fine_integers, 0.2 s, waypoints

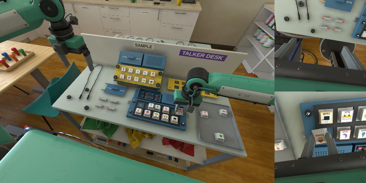R 475 -114 74, -1 0 -100, -11 99 0, 27. L 445 364 278, 0 0 -100, 0 -100 0, 110. Base. Camera 130 22 568, 63 17 -76, 26 -97 0
47549,-11388,7421,1659,-31252,19,2699,44535,36449,27788,31405,-2,-38,11000,0,0,0

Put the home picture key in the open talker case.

48319,-9629,7297,159,-31369,0,1999,44547,36403,27796,31409,-2,-22,11000,-3,10,5
